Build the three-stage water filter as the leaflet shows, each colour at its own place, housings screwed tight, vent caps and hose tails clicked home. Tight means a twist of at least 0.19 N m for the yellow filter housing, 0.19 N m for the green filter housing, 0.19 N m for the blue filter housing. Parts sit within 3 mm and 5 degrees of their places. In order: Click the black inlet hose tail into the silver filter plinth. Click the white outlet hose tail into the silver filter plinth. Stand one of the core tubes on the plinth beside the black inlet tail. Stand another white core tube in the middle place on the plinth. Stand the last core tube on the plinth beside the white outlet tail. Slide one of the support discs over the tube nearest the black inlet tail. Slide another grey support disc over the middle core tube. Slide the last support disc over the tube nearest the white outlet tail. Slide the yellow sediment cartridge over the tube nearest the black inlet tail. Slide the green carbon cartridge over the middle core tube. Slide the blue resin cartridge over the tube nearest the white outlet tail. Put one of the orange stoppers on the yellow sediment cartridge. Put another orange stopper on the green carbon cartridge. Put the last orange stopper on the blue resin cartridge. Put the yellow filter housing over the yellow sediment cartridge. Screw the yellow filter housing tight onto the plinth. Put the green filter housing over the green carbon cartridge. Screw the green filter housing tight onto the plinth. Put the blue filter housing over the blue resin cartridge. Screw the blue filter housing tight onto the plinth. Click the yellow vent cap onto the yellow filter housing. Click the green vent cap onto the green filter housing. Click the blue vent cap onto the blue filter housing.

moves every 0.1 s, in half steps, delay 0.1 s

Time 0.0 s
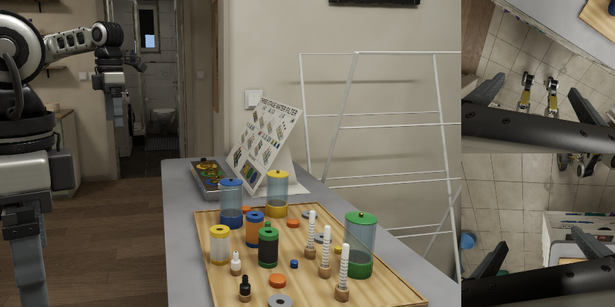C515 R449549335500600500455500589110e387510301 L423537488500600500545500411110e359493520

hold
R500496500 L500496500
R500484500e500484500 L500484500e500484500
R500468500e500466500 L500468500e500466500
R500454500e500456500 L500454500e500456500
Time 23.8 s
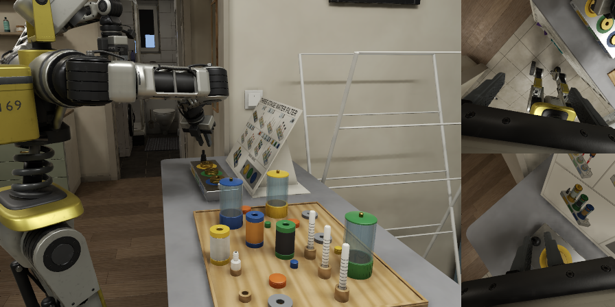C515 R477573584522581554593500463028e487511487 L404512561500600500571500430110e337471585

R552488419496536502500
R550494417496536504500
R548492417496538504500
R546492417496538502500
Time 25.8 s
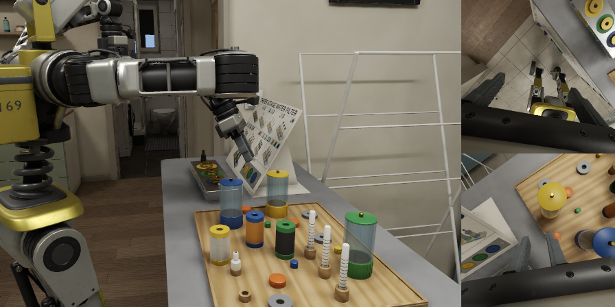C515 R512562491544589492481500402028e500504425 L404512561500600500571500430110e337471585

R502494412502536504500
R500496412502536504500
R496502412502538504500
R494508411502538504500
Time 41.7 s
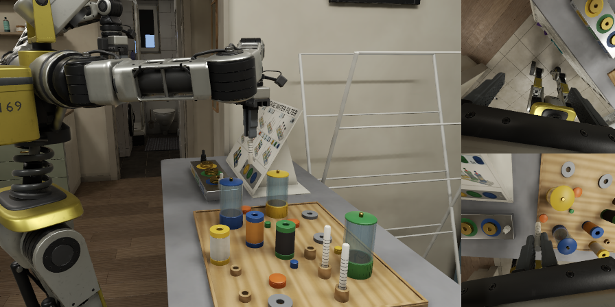C515 R511546491500600500548499412011e499504421 L404512561500600500571500430110e337471585

R459520599500472500500
R459520597500472500500
R459520597502472500500e502500594
R459520599502472500500e494496594
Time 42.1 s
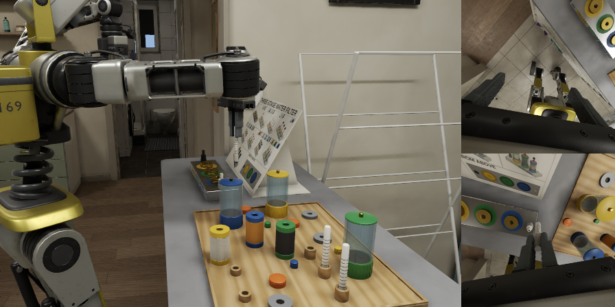C515 R501551515500600499567499426011e502505441 L404512561500600500571500430110e337471585

R457520597500472500500e488502595 Le500502500
R459518597500472500500
R459518599502472500500
R459522597502474500500
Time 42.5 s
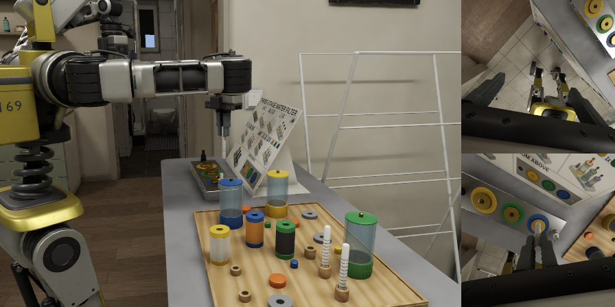C515 R492555537500600499582500442011e500505463 L404512561500600500571500430110e337471585

R459518597502474500500
R457520597500472498500
R459522595500476498500
R462522592502484500500
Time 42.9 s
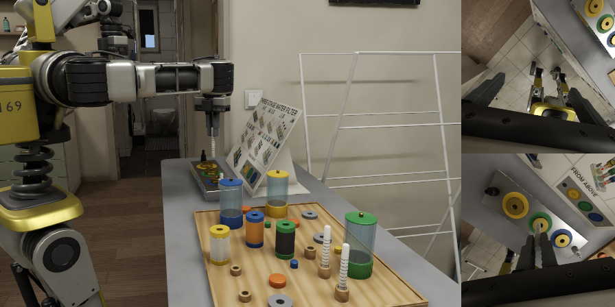C515 R482560558500600499592499460011e490507484 L404512561500600500571500430110e337471585

R471524570502492500500
R483526545
R493516522
hold
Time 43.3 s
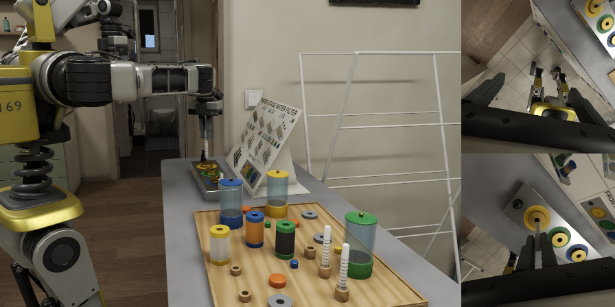C515 R476565571500600500594500465011e476509499 L404512561500600500571500430110e337471585

R502500500
hold
hold
R500512502
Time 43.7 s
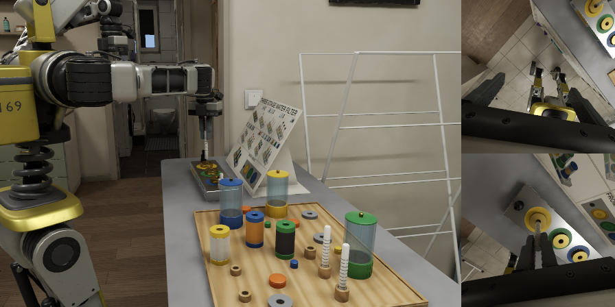C515 R477565572500600500594500465011e476509500 L404512561500600500571500430110e337471585

R502524502
R502526502
R500520500
R498518500
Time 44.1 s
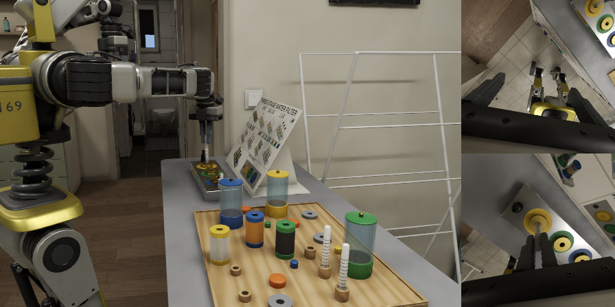C515 R477570572500600500594500465011e475511500 L404512561500600500571500430110e337471585

R500518500
R500510500
R500504500
hold
hold
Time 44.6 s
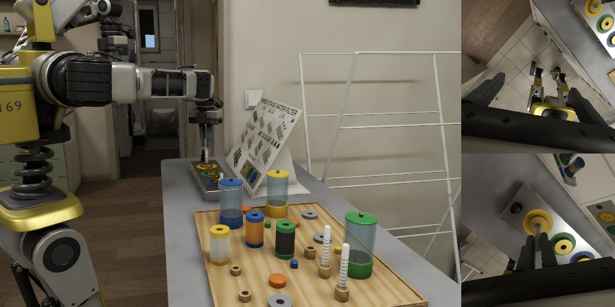C515 R477572572500600500594500465011e475513500 L404512561500600500571500430110e337471585

R500502500500500500513
R500500500
hold
hold
hold
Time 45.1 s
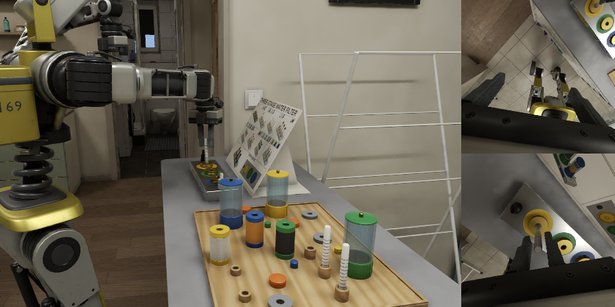C515 R477572572500600500594500465024e475513500 L404512561500600500571500430110e337471585

hold
hold
hold
hold
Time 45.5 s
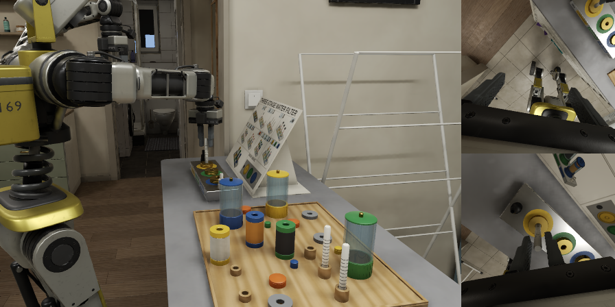C515 R477572572500600500594500465024e475513500 L404512561500600500571500430110e337471585

hold
hold
hold
hold
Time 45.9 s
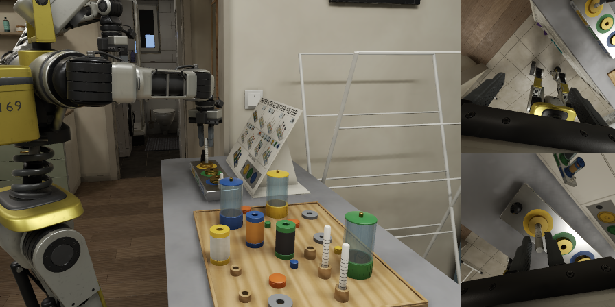C515 R477572572500600500594500465024e475513500 L404512561500600500571500430110e337471585

R500466500
R500434498
R507432484500504500500
R514452465500510500506
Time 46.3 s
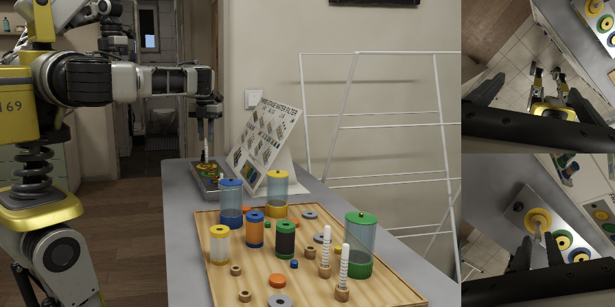C515 R477565572500600500594500465024e476509500 L404512561500600500571500430110e337471585

R526476438500518500500
R534494414500524502500
R539502402500528502500
R541504399500528500500
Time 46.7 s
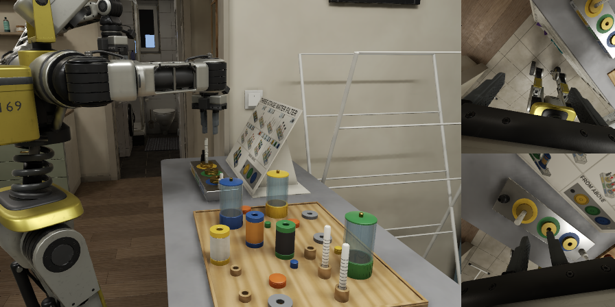C515 R482558559500600500589500454030e487506487 L404512561500600500571500430110e337471585

R541506397498528500500
R541506397498530502500
R541506397500530502500
R539506396500528500500
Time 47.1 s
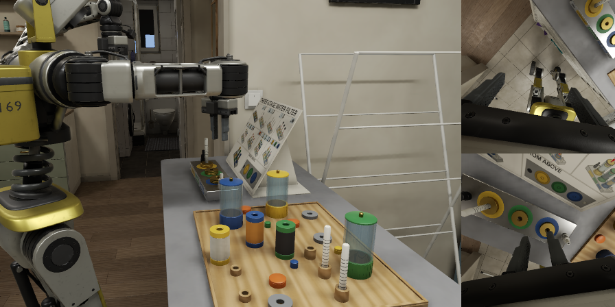C515 R491559537500600500576500435030e499507465 L404512561500600500571500430110e337471585

R539506396498528500500
R541504399498528500500
R541504399498528500500
R541506399500528502500
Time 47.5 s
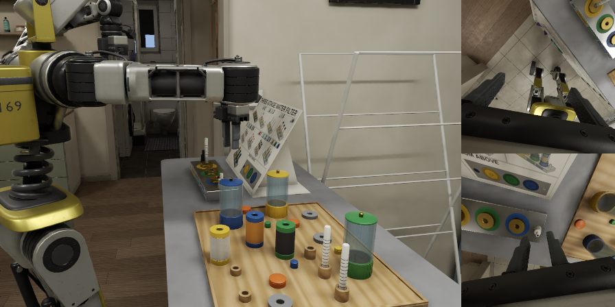C515 R500560515501600500561500421030e502508442 L404512561500600500571500430110e337471585

R541506399500528502500
R541504399498530500500
R539502398498530500500
R539504398500528500500
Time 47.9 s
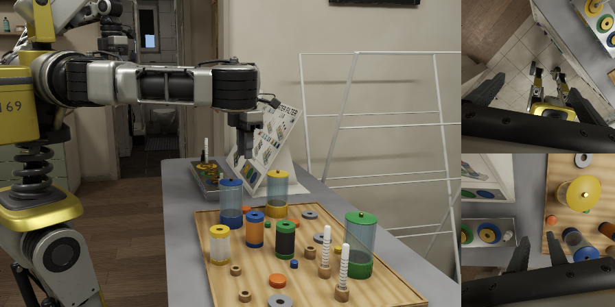C515 R509561492500600500542500409030e499509421 L404512561500600500571500430110e337471585

R541506397500528500500
R541504397498528500500
R541504399498528500500
R541504399500528500500
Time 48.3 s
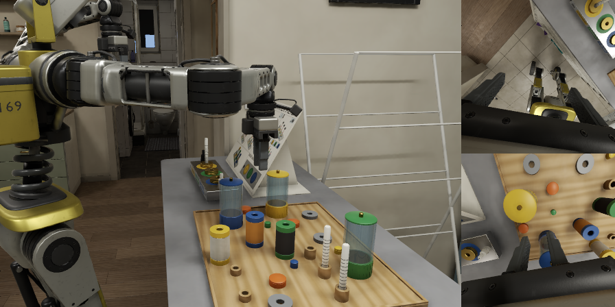C515 R518562470500600500521500402030e491508403 L404512561500600500571500430110e337471585

R541504399500528500500
R539504398500528500500
R539506398500528500500
R541506399498528500500
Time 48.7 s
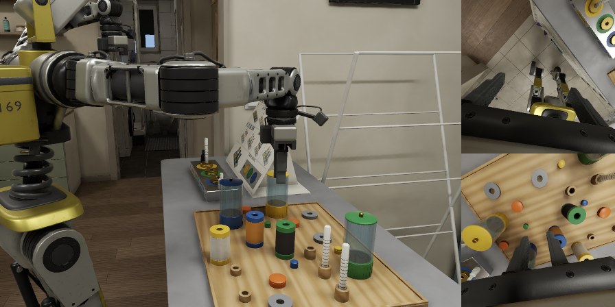C515 R527563448500600500500500400030e482507391 L404512561500600500571500430110e337471585

R541504399498528500500e474504476 Le500500500
R539504398500528500500
R539508400500522500500
R536512406498516500500
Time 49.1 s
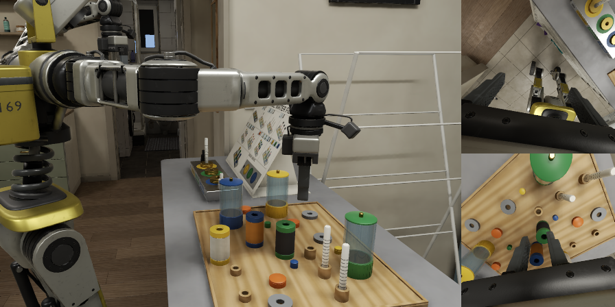C515 R536564425500600500478500402030e476507386 L404512561500600500571500430110e337471585

R529518428
R519522453
R509514479
R502504494
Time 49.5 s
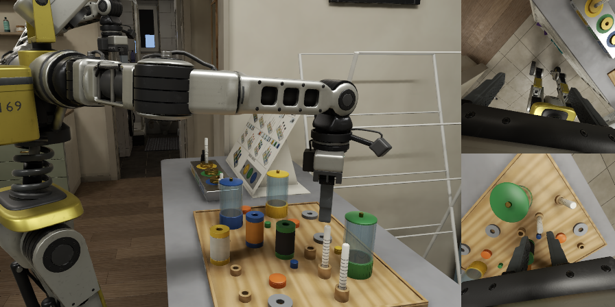C515 R543568409499600500472500404030e475506385 L404512561500600500571500430110e337471585

R500500500
hold
R500504500
R500526500
R500548500
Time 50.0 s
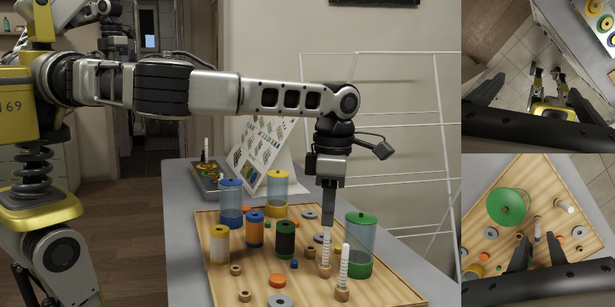C515 R543569408500600500472499404030e475506385 L404512561500600500571500430110e337471585

R502548500
R502536500
R500518500
R500506500
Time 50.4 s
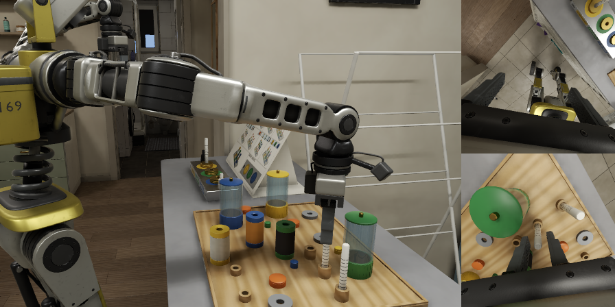C515 R543578408500600500472499404030e477507386 L404512561500600500571500430110e337471585

hold
R500500500500500500477
hold
hold
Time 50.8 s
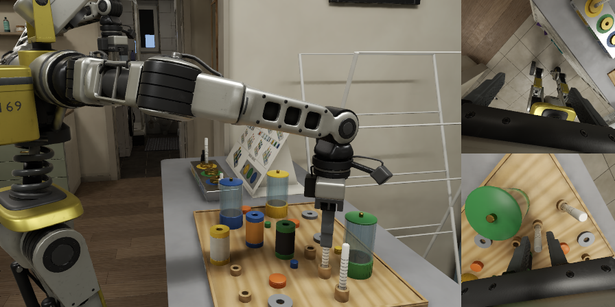C515 R543579408500600499472499404016e477507386 L404512561500600500571500430110e337471585

hold
hold
hold
R500470500500500498504
R498440504
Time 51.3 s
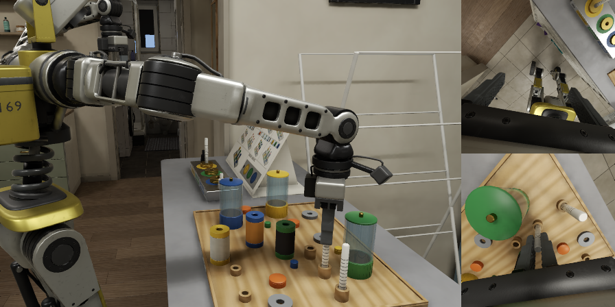C515 R543579408500600499472499404011e477507386 L404512561500600500571500430110e337471585

R490426523500494500500
R481426545500486502500
R471434566500480502500
R464446584500476500500
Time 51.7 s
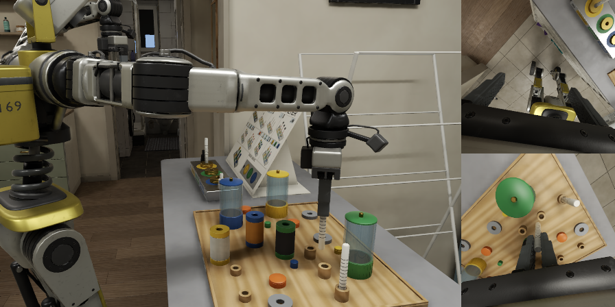C515 R541564413500600500477500403011e475506385 L404512561500600500571500430110e337471585

R461460596500472500500
R459476599500470502500
R457490601502470502500
R457498603502470500500
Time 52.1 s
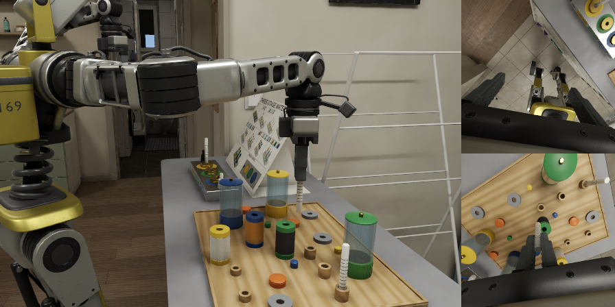C515 R533555433501600499497499400011e478506387 L404512561500600500571500430110e337471585

R457500603500468500500
R457500603500468502500
R457500603500470502500
R459500603502470500500e542500557 Le498500500
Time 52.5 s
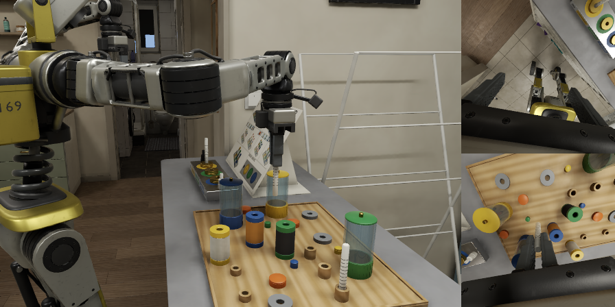C515 R523555455500600499520499402011e485507395 L404512561500600500571500430110e337471585

R457500601502470500500e542496563
R457498601502470500500e541498571
R457502603500470500500e541502579
R459500603500470500500e534500587
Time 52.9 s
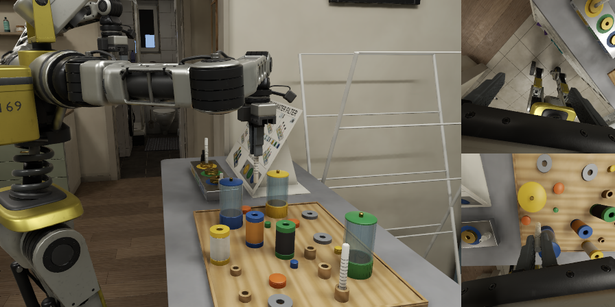C515 R513555478500600500542500409011e494507409 L404512561500600500571500430110e337471585

R457500603500470500500e530498590
R457500603502468500500e524496594
R457502603502468500500
R457504601500470500500
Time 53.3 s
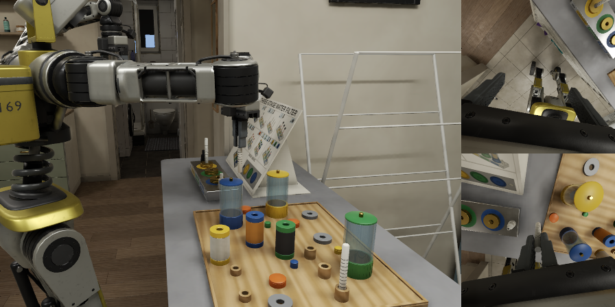C515 R504555500500600500562500422011e501506429 L404512561500600500571500430110e337471585

R457508601500470500500
R459514601502470500500
R459518601502470500500
R457522599500472500500
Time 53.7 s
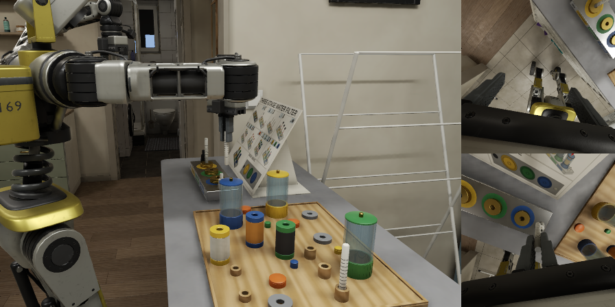C515 R494556523500600500579500438011e502507451 L404512561500600500571500430110e337471585

R457524597500476500500
R462526594502482500500
R471528572502490500500
R481528547
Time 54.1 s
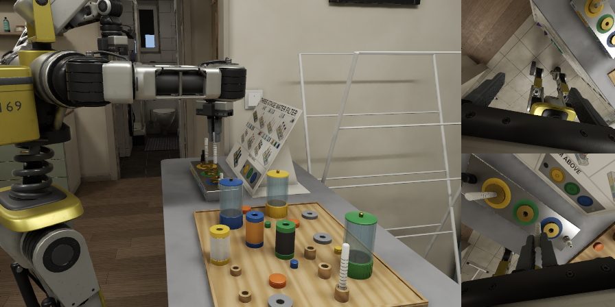C515 R485562544500600499589500454011e496510473 L404512561500600500571500430110e337471585

R493516522
R498506506
R500500500
hold
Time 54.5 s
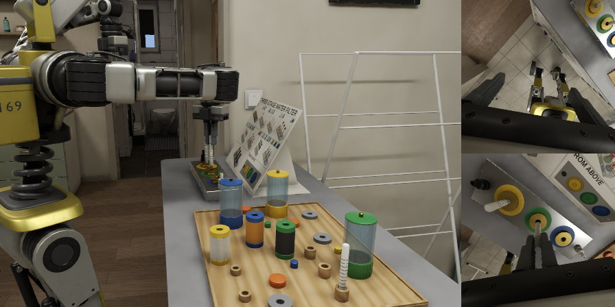C515 R482566550500600500589500455011e493511479 L404512561500600500571500430110e337471585

R500500500
R502510500
R502522500
R500526500
R500520500
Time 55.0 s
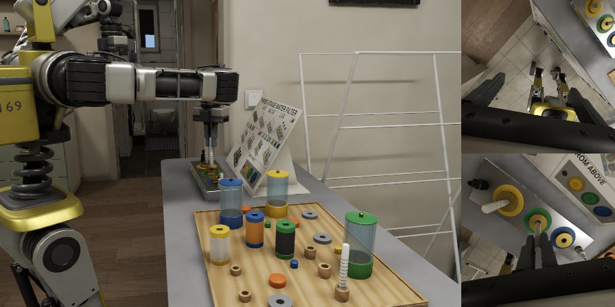C515 R482568550500600500589500455011e492512479 L404512561500600500571500430110e337471585

R500518500
R500518500
hold
R500502500
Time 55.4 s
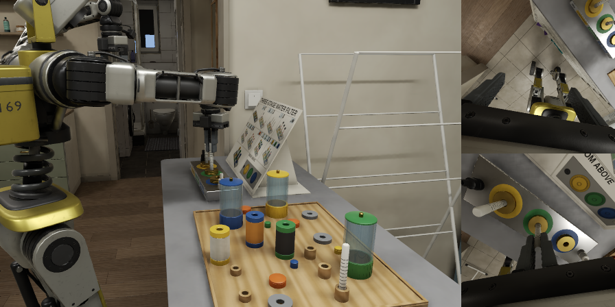C515 R482572550500600500589500455011e492515479 L404512561500600500571500430110e337471585

hold
hold
R500500500500500500513
hold
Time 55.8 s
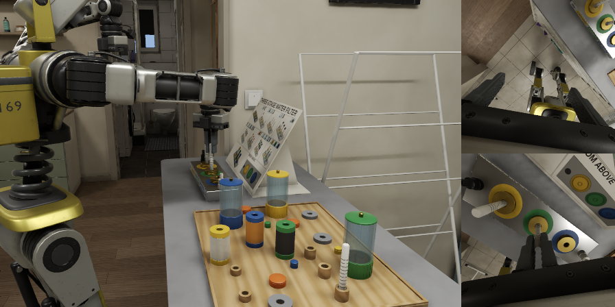C515 R482572550500600500589500455011e492515479 L404512561500600500571500430110e337471585

hold
hold
hold
hold
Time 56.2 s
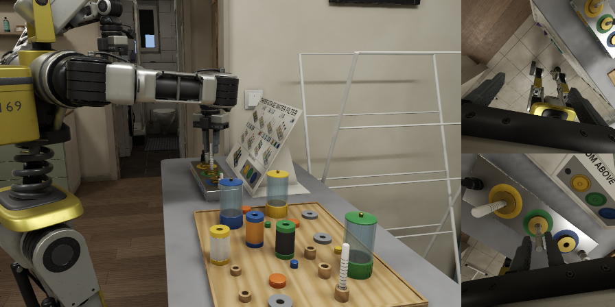C515 R482572550500600500589500455024e492515479 L404512561500600500571500430110e337471585

hold
hold
hold
hold
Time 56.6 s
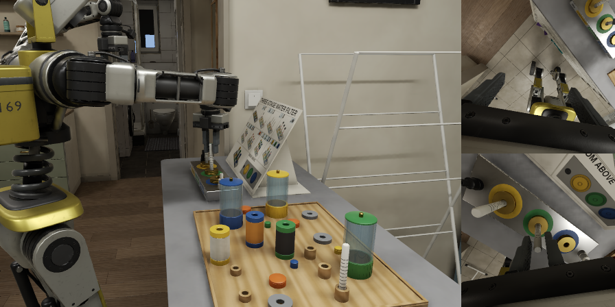C515 R482572550500600500589500455024e492515479 L404512561500600500571500430110e337471585

hold
hold
hold
R500494500
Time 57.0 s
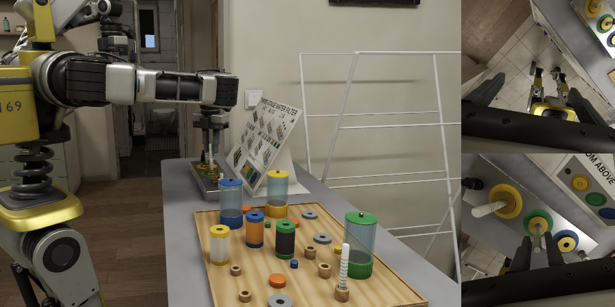C515 R482572550500600500589500455024e492515479 L404512561500600500571500430110e337471585

R500466500
R502436498
R507434484500502500500
R512450467500506500506
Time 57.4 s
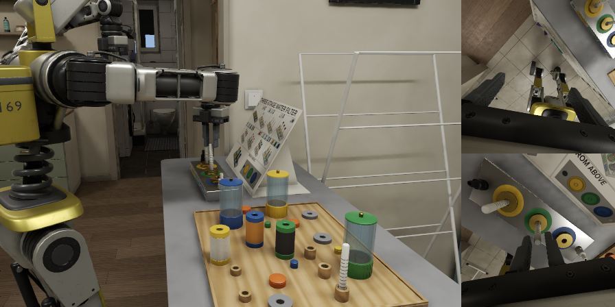C515 R482565550500600500589500455024e493511479 L404512561500600500571500430110e337471585

R524474439500512500500
R534494418500518500500
R537504404500522500500
R537506400500522500500
